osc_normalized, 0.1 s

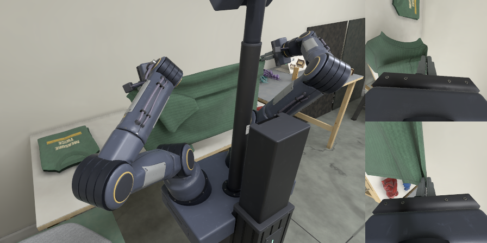R 268 -420 1293, 90 1 -44, 44 1 90, 3. L 260 212 1295, 90 1 -44, 44 0 90, 3. Base. Camera -470 478 1589, 74 -44 -50, -52 -85 -3

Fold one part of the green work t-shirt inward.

[0.005, -0.001, -0.075, -0.005, 0.024, 0.001, 1.00, 0.008, 0.002, -0.075, -0.006, 0.025, -0.001, 1.00, 0.000, 0.000, 0.000]
